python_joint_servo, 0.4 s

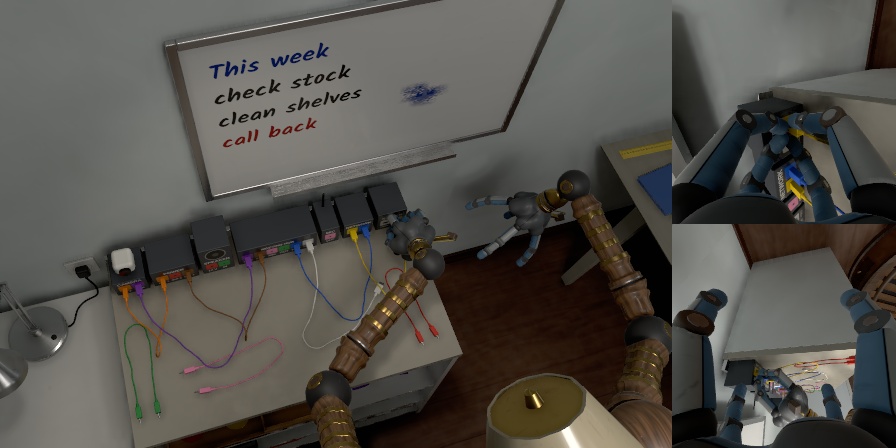R joints 61 57 -68 78 81 -91 -115, 744 -405 94, 9 49 -86, -59 73 36, 195, tips 0 -110 179, 109 0 179, 0 109 179, -109 0 179. L joints 0 45 -61 75 -4 -67 102, 871 -163 63, 78 -10 -62, -52 -65 -56, 10, tips 0 22 177, 9 4 170, -5 -8 170, -23 -7 176. Torso joints 297. Base. Camera 66 358 1755, 44 -17 -88, -29 -96 4
right.servo_j([1.057, 1.000, -1.182, 1.357, 1.416, -1.594, -2.005])
right.gripper.move(0.195)
right.move_thumb(0.000, -0.110, 0.179)
right.move_index(0.109, 0.000, 0.179)
right.move_middle(0.000, 0.109, 0.179)
right.move_ring(-0.109, 0.000, 0.179)
left.servo_j([0.001, 0.777, -1.057, 1.315, -0.069, -1.165, 1.782])
left.gripper.move(0.010)
left.move_thumb(0.000, 0.022, 0.177)
left.move_index(0.009, 0.004, 0.170)
left.move_middle(-0.005, -0.008, 0.170)
left.move_ring(-0.023, -0.007, 0.176)
torso.move(0.297)
base.move(0.000, 0.000, 0.000)

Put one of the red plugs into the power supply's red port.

left.servo_j([0.084, 0.760, -1.097, 1.458, -0.005, -1.190, 1.683])
left.gripper.move(0.031)
left.move_thumb(0.000, 0.027, 0.179)
left.move_index(0.025, 0.000, 0.178)
left.move_middle(-0.001, -0.025, 0.178)
left.move_ring(-0.027, -0.002, 0.178)
